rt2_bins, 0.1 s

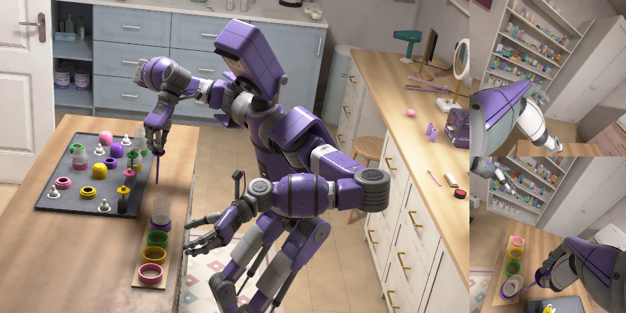R 411 -45 285, 0 0 -100, 85 53 0, 4, tips 15 34 124, 24 53 125, 6 55 125, -10 43 55. L 513 381 258, 82 -39 -42, -43 -90 0, 80, tips 15 1 124, 24 -94 126, 6 -94 125, -10 -40 66. Base. Camera 1128 1507 1155, -48 -75 -46, -86 49 10

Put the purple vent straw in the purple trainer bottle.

0 127 136 127 128 129 132 255 128 128 128 128 128 128 128 128 128 128 128 128 128 128 128 128 128 128 42 128 128 128 128 128 128 128 128 128 128 128 128 128 128 128
